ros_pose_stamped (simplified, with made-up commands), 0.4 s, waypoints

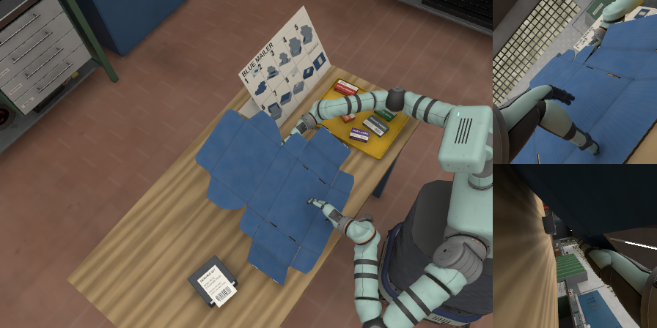R 747 -63 81, 68 39 -62, 7 81 58, 25, tips 47 87 62, 23 120 82, 4 129 86. L 543 137 40, 52 -20 -83, -77 30 -56, 81, tips 12 6 105, 18 -89 104, 3 -90 106. Base. Camera 462 708 1423, 25 -42 -87, -93 -34 -10
right_pose: {position: {x: 0.7473, y: -0.0627, z: 0.0813}, orientation: {x: 0.143, y: 0.890, z: 0.272, w: 0.337}}
right_gripper: {position: 0.0249}
right_thumb: {thumb_x: 0.0470, thumb_y: 0.0871, thumb_z: 0.0624}
right_index: {index_x: 0.0226, index_y: 0.1203, index_z: 0.0818}
right_middle: {middle_x: 0.0041, middle_y: 0.1289, middle_z: 0.0856}
left_pose: {position: {x: 0.5434, y: 0.1373, z: 0.0399}, orientation: {x: -0.541, y: 0.789, z: -0.241, w: 0.166}}
left_gripper: {position: 0.0806}
left_thumb: {thumb_x: 0.0122, thumb_y: 0.0061, thumb_z: 0.1046}
left_index: {index_x: 0.0176, index_y: -0.0892, index_z: 0.1042}
left_middle: {middle_x: 0.0033, middle_y: -0.0900, middle_z: 0.1055}
base: {forward: 0.0000, left: 0.0000, turn_left: 0.000}

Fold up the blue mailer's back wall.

right_pose: {position: {x: 0.7450, y: -0.0659, z: 0.1297}, orientation: {x: 0.073, y: 0.866, z: 0.237, w: 0.434}}
right_gripper: {position: 0.0255}
right_thumb: {thumb_x: 0.0472, thumb_y: 0.0870, thumb_z: 0.0624}
right_index: {index_x: 0.0222, index_y: 0.1208, index_z: 0.0809}
right_middle: {middle_x: 0.0032, middle_y: 0.1288, middle_z: 0.0858}
left_pose: {position: {x: 0.5443, y: 0.1372, z: 0.0335}, orientation: {x: -0.541, y: 0.787, z: -0.246, w: 0.169}}
left_gripper: {position: 0.0800}
left_thumb: {thumb_x: 0.0147, thumb_y: 0.0218, thumb_z: 0.0985}
left_index: {index_x: 0.0175, index_y: -0.0889, index_z: 0.1041}
left_middle: {middle_x: 0.0033, middle_y: -0.0898, middle_z: 0.1051}
base: {forward: -0.0001, left: 0.0000, turn_left: 0.000}
